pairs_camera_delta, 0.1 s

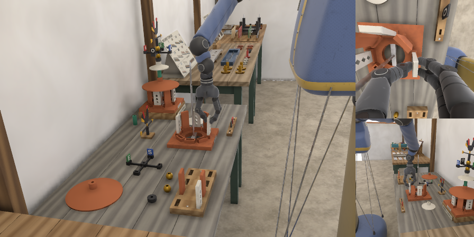R 153 0 1731, 8 93 37, 95 3 -30, 6, tips 0 -14 176, 15 14 178, -15 15 177. Base. Camera 784, -6 -92 -38

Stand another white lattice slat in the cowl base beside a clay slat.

position x=+0 y=+1 z=+0 grip=-6 thumb thumb_x=+0 thumb_y=+11 thumb_z=-5 index index_x=+0 index_y=-9 index_z=-4 middle middle_x=+0 middle_y=-8 middle_z=-3 | base forward=+0 left=+0 turn_left=+0.0
